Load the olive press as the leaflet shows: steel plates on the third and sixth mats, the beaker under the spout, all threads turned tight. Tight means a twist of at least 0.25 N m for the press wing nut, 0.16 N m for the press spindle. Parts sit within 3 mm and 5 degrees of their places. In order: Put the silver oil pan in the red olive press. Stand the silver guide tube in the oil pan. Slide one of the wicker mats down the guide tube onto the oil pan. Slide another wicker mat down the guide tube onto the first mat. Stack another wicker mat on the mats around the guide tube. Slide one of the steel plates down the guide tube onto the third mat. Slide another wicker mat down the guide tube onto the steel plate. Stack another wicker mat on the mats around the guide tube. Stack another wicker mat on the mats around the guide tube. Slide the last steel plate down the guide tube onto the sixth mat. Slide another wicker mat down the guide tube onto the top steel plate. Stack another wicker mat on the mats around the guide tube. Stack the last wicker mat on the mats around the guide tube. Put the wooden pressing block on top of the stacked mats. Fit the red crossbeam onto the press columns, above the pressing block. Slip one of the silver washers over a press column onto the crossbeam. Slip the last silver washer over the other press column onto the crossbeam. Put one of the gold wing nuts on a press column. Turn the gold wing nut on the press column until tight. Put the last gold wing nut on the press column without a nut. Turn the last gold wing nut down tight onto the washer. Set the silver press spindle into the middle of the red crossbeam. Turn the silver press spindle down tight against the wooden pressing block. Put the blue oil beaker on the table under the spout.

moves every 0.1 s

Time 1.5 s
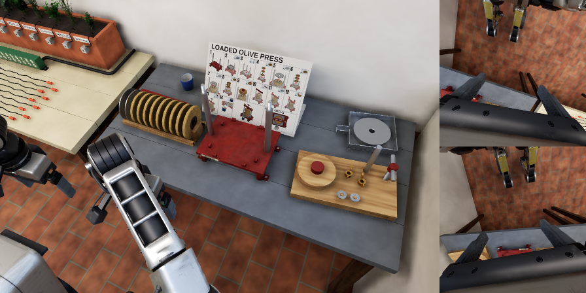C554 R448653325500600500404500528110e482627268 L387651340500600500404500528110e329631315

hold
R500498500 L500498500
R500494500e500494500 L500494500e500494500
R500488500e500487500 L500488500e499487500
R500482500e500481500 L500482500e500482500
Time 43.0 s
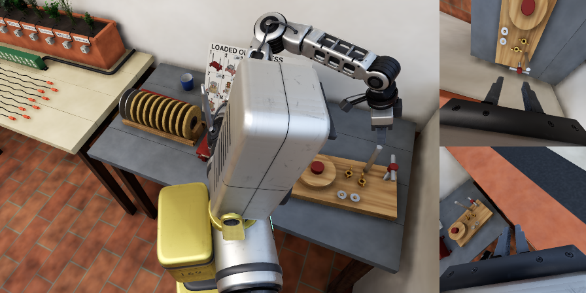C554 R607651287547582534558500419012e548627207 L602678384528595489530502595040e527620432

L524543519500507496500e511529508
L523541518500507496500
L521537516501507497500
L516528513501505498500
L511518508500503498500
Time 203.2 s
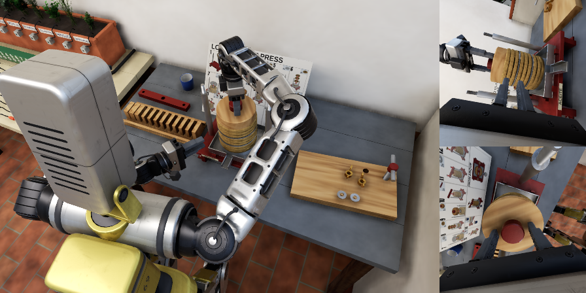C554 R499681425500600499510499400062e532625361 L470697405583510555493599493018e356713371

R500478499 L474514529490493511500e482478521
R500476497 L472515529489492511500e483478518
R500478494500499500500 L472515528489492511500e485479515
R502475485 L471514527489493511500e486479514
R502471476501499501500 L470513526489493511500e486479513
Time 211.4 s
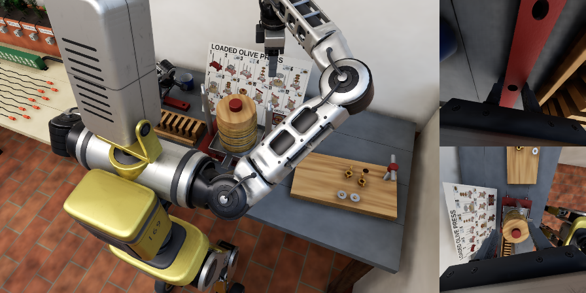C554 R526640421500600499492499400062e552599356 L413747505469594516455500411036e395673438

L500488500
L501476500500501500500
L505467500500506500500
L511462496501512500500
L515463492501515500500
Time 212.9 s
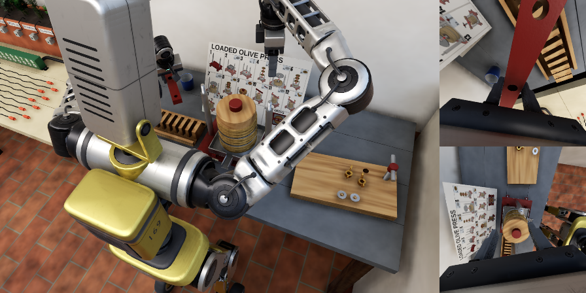C554 R526640422500600499492499400062e552600356 L434703490491594532403499474036e375660440

L517467487501517500500e499488503
L518467487501518500500e500488503
L517467486500518500500e501489503
L517467485500518500500e502488503
L517467485501518500500e502488503
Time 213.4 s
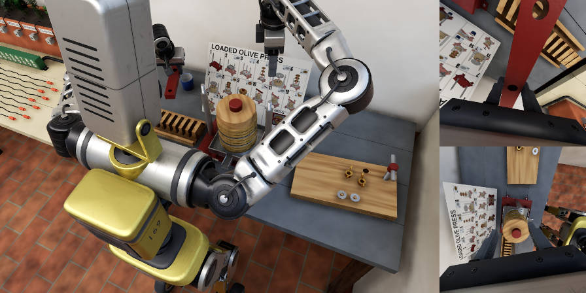C554 R526640422500600499493499400062e552599356 L442689483501594533400499506036e376654441

L517468485501517500500e503489503
L517468485500517499500e506487504
L517467485500518500500
L517467485501518500500
L517467484501518499500
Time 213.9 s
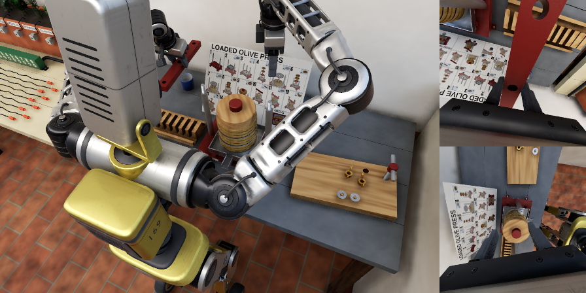C554 R526640422500600499492499400062e552600356 L453672474514594530410499543036e379648443

L516468485501517499500
L514471487501514500500
L511477489500511500500
L506485493500506500500
hold
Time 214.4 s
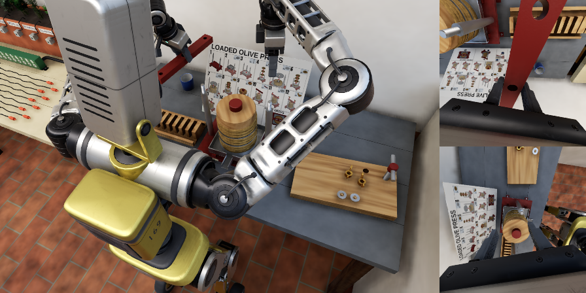C554 R527640422500600499492499400062e552599356 L458662469520594526421499561036e384643445

L499495500501500499500
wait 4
L500495498
hold
hold
hold
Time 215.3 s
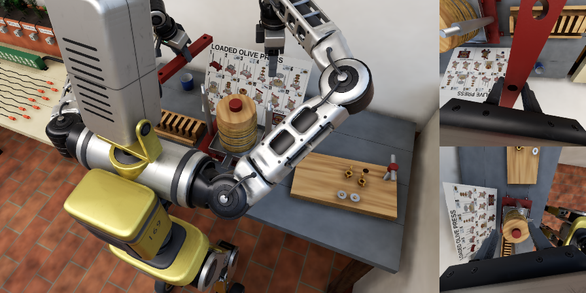C554 R526640422500600499492499400062e552600356 L458662469520594527421500561036e384643445

B500500495
B499500481
R501500498 B499500463
B499500451
L502495498 B499500450
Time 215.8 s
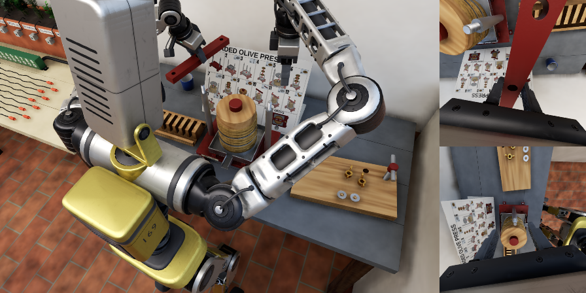C554 R536640410499600499481499402062e553600344 L474662465523594524429500570036e394643449

B499500460
L498495499 B500500478
hold
R498499501 L497495500
hold
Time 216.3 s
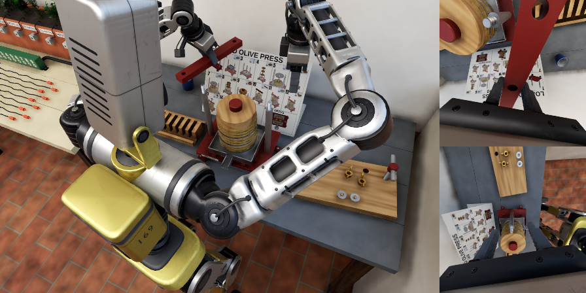C554 R540640405500600499475499403062e553600336 L481662464525594523432500574036e403643453

L499495498
hold
hold
hold
L506493494500507500500e503493500
Re500500500 L513490490500513500500e505489500
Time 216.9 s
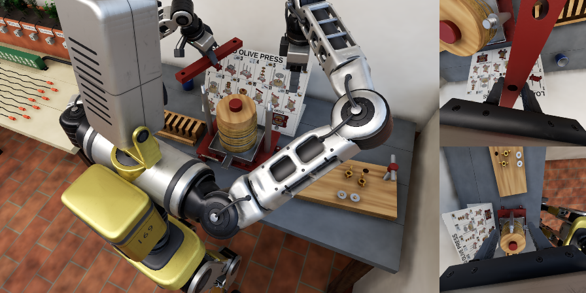C554 R540640405499600499475499403062e553599336 L481661463525594521436500577036e403642453

L517489487501517499500e508489501
L518489487501518499500e511494500
L518488487500518499500e515496500
L517489486500518500500e514497500
L516491485501518500500e513497500
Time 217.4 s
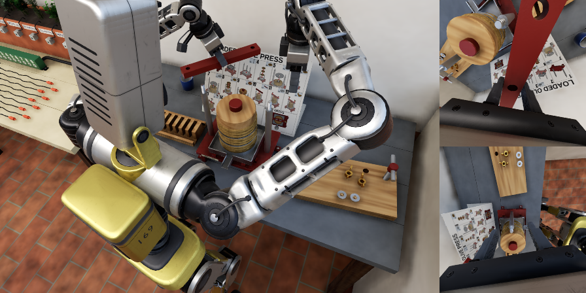C554 R540640405500600499475499403062e553599336 L490658457531594512462500593036e410640452

L515492483501518499500e512496499
L513494482500518499500e511498499
L512495481500518499500e512500499
L511496479500518500500e511501499
L509497478500518500500e509500499
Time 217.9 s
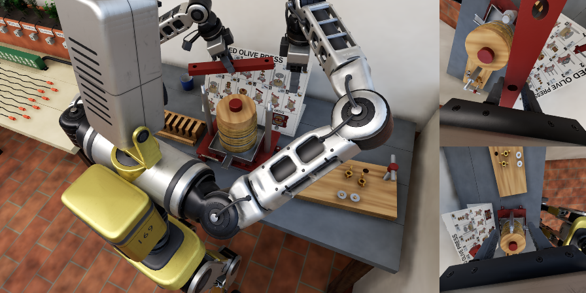C554 R540640405499600499475499403062e553599336 L498657447534594501497500600036e417640451

L507498477500518499500e508499499
L506499477500518499500e510502498
L506499478500517500500e509502498
L506499480500515500500e508501498
L504498485500512499500e508501498
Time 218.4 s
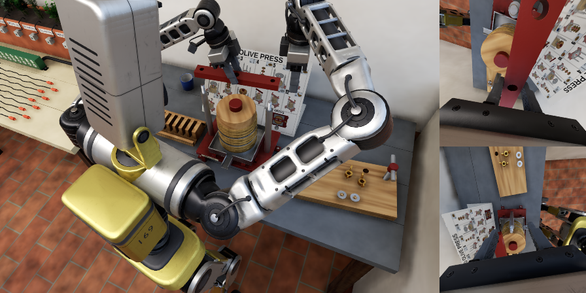C554 R540640405499600500475499403062e553599336 L503659434531594489534500594036e422641450

L502497490499508500500e504499499
hold
hold
L499495500500500499500
hold
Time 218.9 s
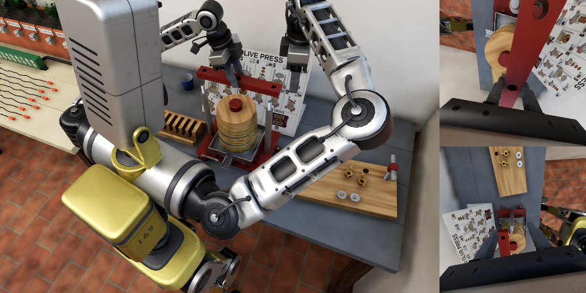C554 R540640405499600499475499403062e553599336 L503660431530594485541501591036e423641450

hold
hold
L499495499
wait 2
L495497491501501499500
L492499484
L492500485
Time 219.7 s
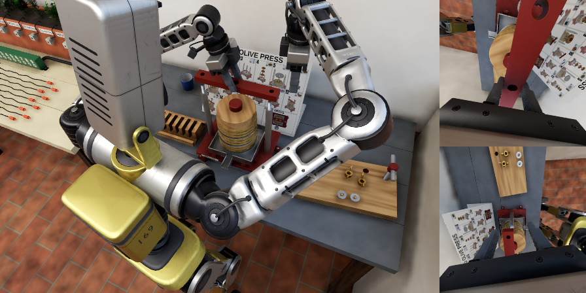C554 R540640405499600500475499403062e553599336 L501661427531594486542500591036e422642450

L494500490500500499500
L497501495
L499501499
L500501500
L499502500
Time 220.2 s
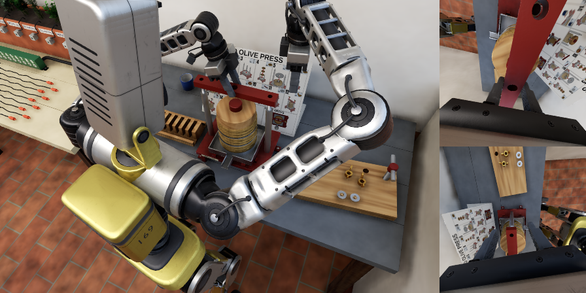C554 R540640405499600499475499403062e553599336 L500664425532594486542499591036e421644450

L499505499
L499508499
L499510499
L499510500
L499509500
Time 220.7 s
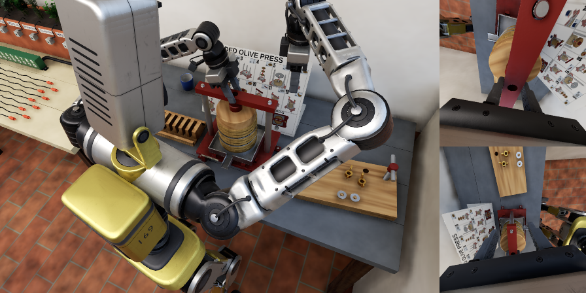C554 R540640405499600500475499403062e553599336 L500671425532594486542499591036e419648450

L498508500
L499503499
hold
hold
R508515494 L499505499500500501520
R516531487500499500500 L499502499
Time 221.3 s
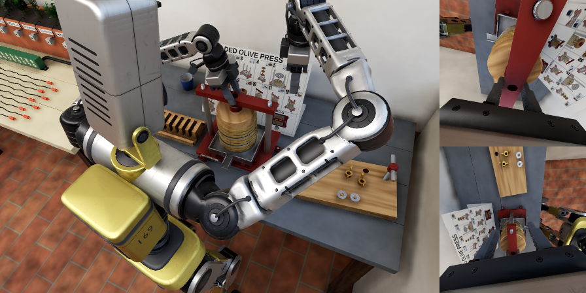C554 R540640405500600500475500403062e554601334 L500672425532594486542499591036e419650450

R521540484500498500500 L500491499
R522543484500497500500 L500476500
R522544483499496500500 L496476503
R522544483499497500500 L491482506500500499500
R523545483500497500500 L479489513499500499500
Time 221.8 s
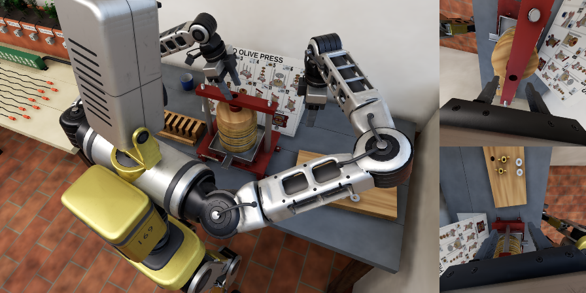C554 R551663395499600499480499402062e563613324 L499664426532594486542499591056e419645451

R523545483500497500480 L467492520499500498500
R522544483500497500500e507518482 L460493524499500498500
R522544483500497499500e505515484 L457494525499500499500
R523544483500497499500 L456498526e455500498
R523544483500498500500 L457502527499500499500e453501494
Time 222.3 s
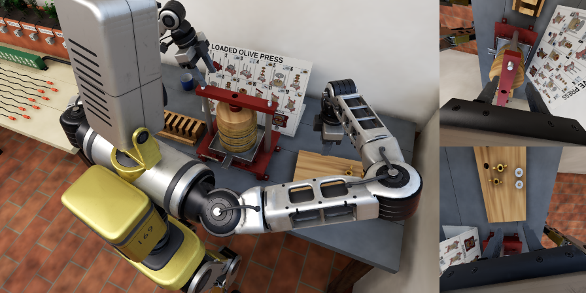C554 R565691385500600499487499401042e567624314 L477660440535593485542500591056e396646452

R523544483501498500500 L461510528
R523544483501497500500 L464519529500500501500
R524545483 L468526530
R523544484500498499500 L471529531
R521541484501498499500 L472531530501500502500
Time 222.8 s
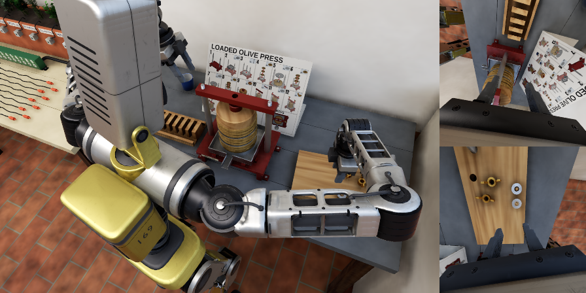C554 R577716375499600499491499400042e568633309 L459671457535592484542500591056e376650447

R519537486e501520495 L472530529
R515528490501499500500e501517497 L476526526501500502500
R510518493 L481520520501500502500
R505507497 L489510511
R501502499 L496503503501500501500
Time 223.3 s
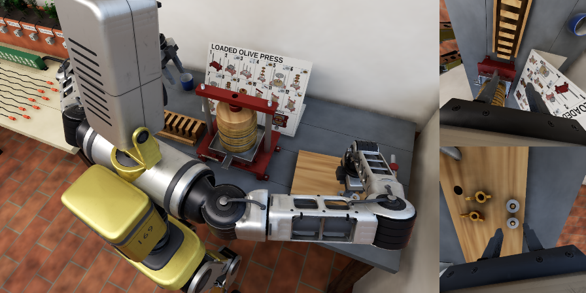C554 R584729370499600500493500400042e568640308 L447683469532594485542500591056e369653444

R500500500
hold
L500500500
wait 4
R500499501 L501500501
hold
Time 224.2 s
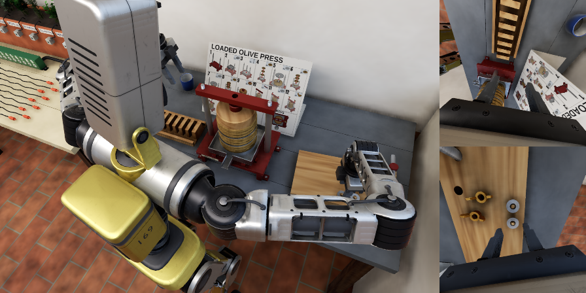C554 R584729370500600500492500400042e568640308 L447683469531594486542499591056e370653444

hold
hold
R500510500
R500520501
R499522501
R499519500
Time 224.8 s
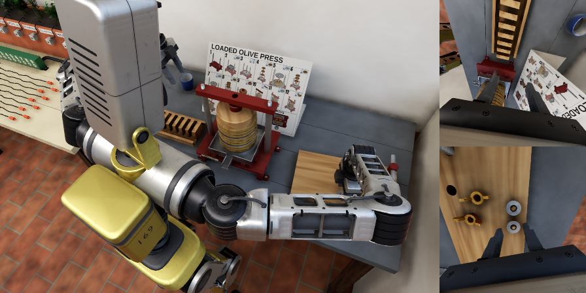C554 R584736370500600500492500400042e568642311 L448683469531594486542499591056e370653444

R500511499
hold
hold
R500500501500500500460
R500500500499500500460
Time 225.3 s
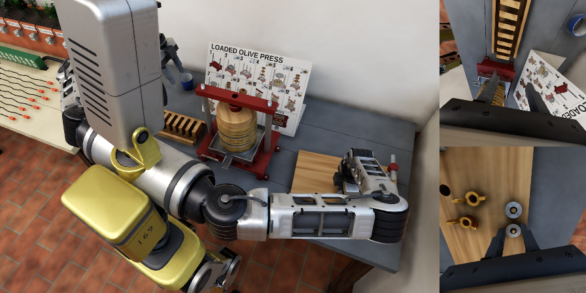C554 R584738370500600500492500400029e568644312 L447683469531594486542499591056e370653444

R500500500500500500466
hold
hold
hold
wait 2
R500488500
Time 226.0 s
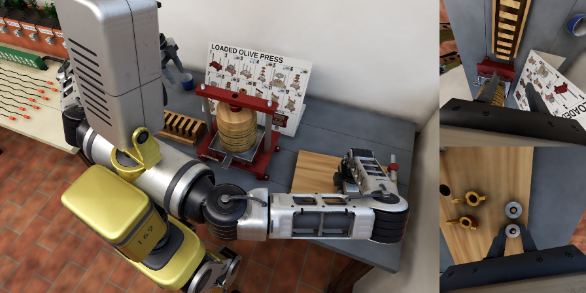C554 R584738370500600500492500400029e568644312 L447683469531594486542499591056e370653444

R498476501500499500500
R489473503499495500500
R478475506499490500500
R469472510500486500500
R462468511500483500500
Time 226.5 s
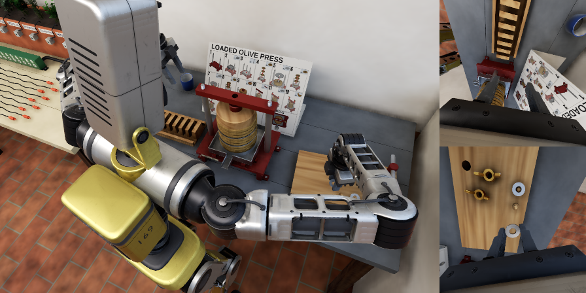C554 R575724373500600500506500400029e568638308 L447683469531594486542499591056e370653444

R460467512500482500500e500486503
R460467512500483501500e499485509
R460467512499483501500 Le499500500
R460467512499483500500
R461466513500483500500
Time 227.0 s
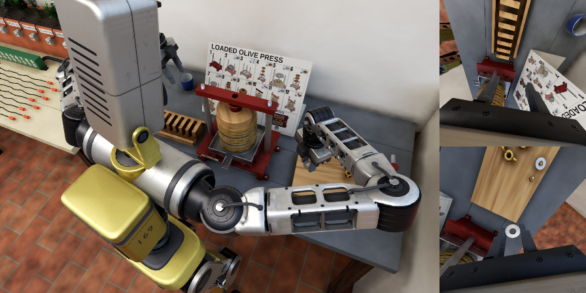C554 R551704381501600500542500409029e568630313 L447683469531594486542499591056e370652444

R461467512500483501500
R461466513500482501500
R460467513500482501500
R460468514500483500500
R461468515500483500500
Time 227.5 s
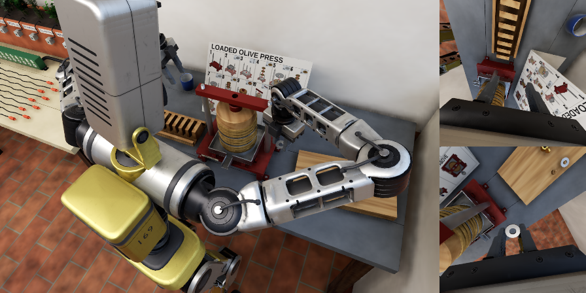C554 R530685389501600500569500428029e565621325 L447683469531594486542499591056e370652444

R460469517500482501500
R460470519500482501500
R460472521500483500500
R460475524500483500500
R460479528500482500500e473485538
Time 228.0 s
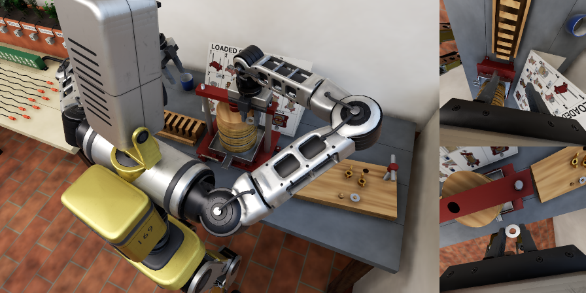C554 R508670401500600500590499456029e556612345 L447683469531594486542499591056e370652444

R460483531500482501500
R461487533500483501500
R461490535501483500500
R462493536501482500500
R463495536501482500500
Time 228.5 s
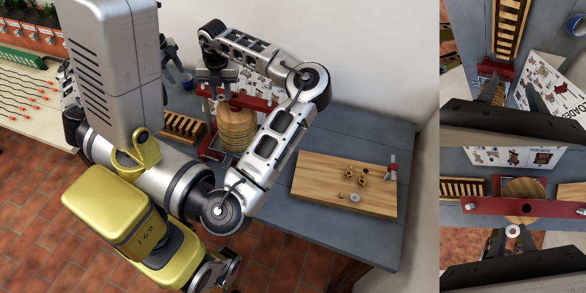C554 R487664421500600499599500488029e538609367 L447683469531594486542499591056e370652444

R465496535501484501500
R468497532501486500500
R476498524501489500500
R485499516501493500500
R494499508501497500500
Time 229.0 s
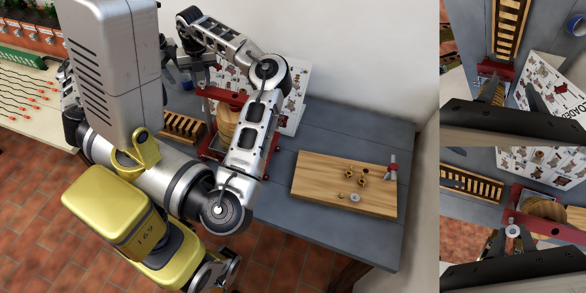C554 R474662434500600500600500509029e520612379 L447683469531594486542499591056e370652444

hold
hold
hold
hold
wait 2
R500503506
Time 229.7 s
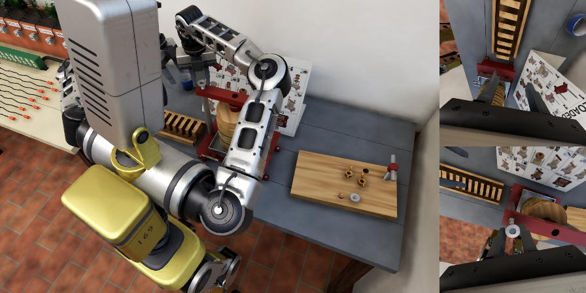C554 R474662435500600500600500509029e520612379 L447683469531594486542499591056e370652444

R499506510
R499507508
R500506503
R500506500 L500500500
R500506500
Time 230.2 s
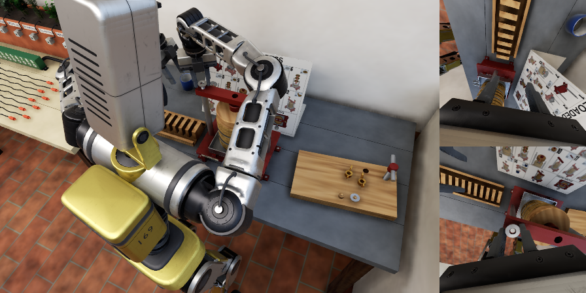C554 R474666437500600500600500509029e518614381 L447683469531594486542499591056e370652444

R500508500
R500509500
R500506500
R500502500
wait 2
R500501500500499500513
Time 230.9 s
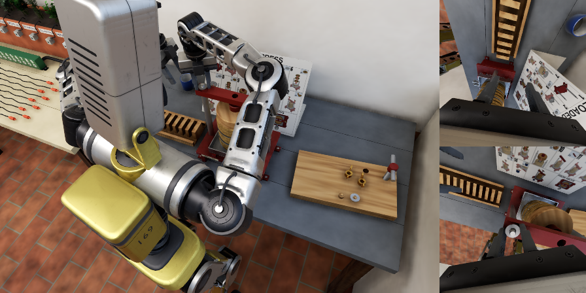C554 R474669438500600500600500509029e519616381 L447683469531594486542499591056e369652444

hold
hold
hold
R500495500
R500483500
